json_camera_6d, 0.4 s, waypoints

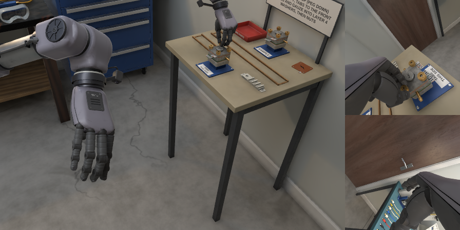R -172 84 660, -38 87 31, 56 49 -67, 96, tips 15 -12 123, 26 105 124, 5 106 125, -16 106 122, -40 102 103. L 211 -314 1411, -2 74 67, -45 -60 66, 10, tips 16 -34 124, 22 -59 125, 5 -59 125, -12 -43 55, -28 -40 51. Base. Camera 797, 3 -75 -66
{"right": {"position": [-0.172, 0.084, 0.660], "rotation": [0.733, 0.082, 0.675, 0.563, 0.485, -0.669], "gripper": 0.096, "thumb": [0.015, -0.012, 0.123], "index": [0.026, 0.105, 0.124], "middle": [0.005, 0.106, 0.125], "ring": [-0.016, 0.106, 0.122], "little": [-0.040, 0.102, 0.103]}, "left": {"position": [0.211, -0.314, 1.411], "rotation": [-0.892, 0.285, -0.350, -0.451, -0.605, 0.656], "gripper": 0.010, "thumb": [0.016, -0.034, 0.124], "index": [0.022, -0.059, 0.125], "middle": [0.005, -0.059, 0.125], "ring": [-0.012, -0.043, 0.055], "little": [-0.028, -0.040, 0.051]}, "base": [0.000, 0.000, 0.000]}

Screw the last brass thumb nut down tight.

{"right": {"position": [-0.172, 0.084, 0.660], "rotation": [0.733, 0.081, 0.675, 0.563, 0.485, -0.669], "gripper": 0.096, "thumb": [0.015, -0.012, 0.123], "index": [0.026, 0.105, 0.124], "middle": [0.005, 0.106, 0.125], "ring": [-0.016, 0.106, 0.122], "little": [-0.040, 0.102, 0.103]}, "left": {"position": [0.211, -0.314, 1.411], "rotation": [-0.911, -0.293, 0.291, 0.412, -0.598, 0.688], "gripper": 0.000, "thumb": [0.018, -0.063, 0.111], "index": [0.021, -0.043, 0.119], "middle": [0.005, -0.046, 0.118], "ring": [-0.012, -0.042, 0.056], "little": [-0.027, -0.039, 0.051]}, "base": [0.000, 0.000, 0.000]}
